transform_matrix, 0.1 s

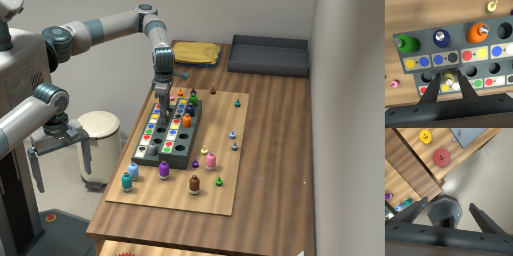R 440 -265 248, 0 0 -100, -54 -84 0, 128. L 433 380 59, 0 0 -100, 25 -97 0, 48. Base. Camera 1209 -1159 1211, -32 75 -57, 92 40 0
right matrix: 0.844 -0.537 0.000 0.440 -0.537 -0.844 -0.001 -0.265 0.001 0.000 -1.000 0.248; gripper: 0.128
left matrix: 0.969 0.245 -0.001 0.433 0.245 -0.969 0.000 0.380 -0.001 -0.001 -1.000 0.059; gripper: 0.048
base: 0.000 0.000 0.000

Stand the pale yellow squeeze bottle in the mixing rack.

left matrix: 0.969 0.245 -0.002 0.433 0.245 -0.969 0.001 0.380 -0.002 -0.001 -1.000 0.062
